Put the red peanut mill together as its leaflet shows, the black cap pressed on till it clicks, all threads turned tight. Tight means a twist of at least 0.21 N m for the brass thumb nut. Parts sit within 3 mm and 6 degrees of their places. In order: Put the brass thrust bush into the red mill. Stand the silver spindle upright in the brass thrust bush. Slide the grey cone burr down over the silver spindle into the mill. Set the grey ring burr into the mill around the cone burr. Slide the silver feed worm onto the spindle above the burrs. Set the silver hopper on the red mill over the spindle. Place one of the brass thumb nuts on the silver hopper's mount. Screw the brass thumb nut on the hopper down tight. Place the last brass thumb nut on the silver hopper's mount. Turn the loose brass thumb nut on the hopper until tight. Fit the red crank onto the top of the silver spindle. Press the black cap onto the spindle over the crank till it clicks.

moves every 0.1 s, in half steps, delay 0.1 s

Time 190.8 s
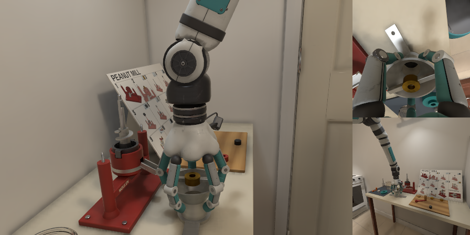C515 R503567358500600500496500400064t500459647i537488647m524532647r477533647l463488647e558419347

Rt500499500i495502500m497496500r503496500l505502500
R502498499t500498500i495502500m497496500r501498500l505502500
Ri495501500m500501500r499500500l500500499
Rt500505499i495501498m497496498r503495498l505502498
Rt500512497i487504495m492489495r509488495l514505495
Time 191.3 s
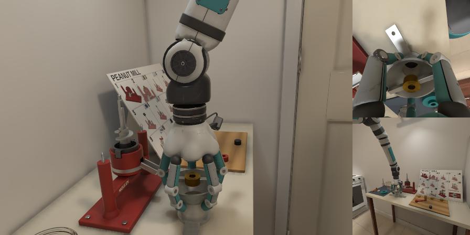C515 R503567357500600500496500400059t500460647i532490647m521529647r478530647l467489647e558419347

Rt500517494i480507490m487482491r514481491l522507491
R501492502t500515494i478507489m487482490r514481490l523507489
R501472502t500511496i480507490r512484492l521508490
R501446502m488485492r511484492
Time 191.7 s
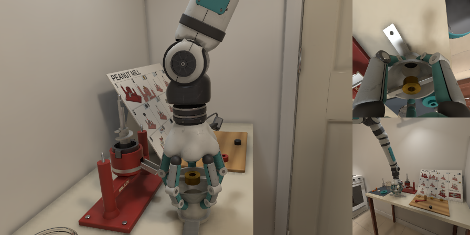C515 R503567357500600500496500400047t500468644i528490645m519525645r482526645l471490645e558419347

R500418500t500509497
R498402501500502500500
R495396504502504499500
R491398508502504499500
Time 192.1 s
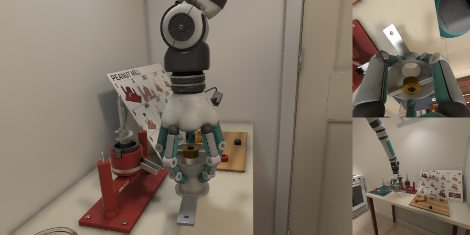C515 R502551358500600500495500400047t500468644i528490645m519525645r482526645l471490645e565408345

R485400510500504500500
R479400513500504500500
R473402518499504498500
R466406522499506498500i480508490m487486492
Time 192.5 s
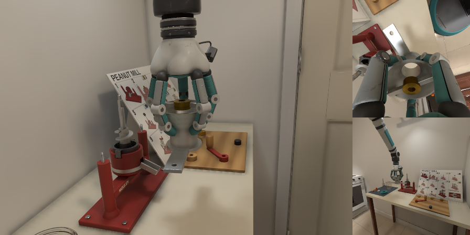C515 R499529360500600501492501400047t500468644i528490645m519525645r482526645l471490645e574399344

R457414527500506500500
R448422532500504500500
R436436539500504500500
R429450546500504500500
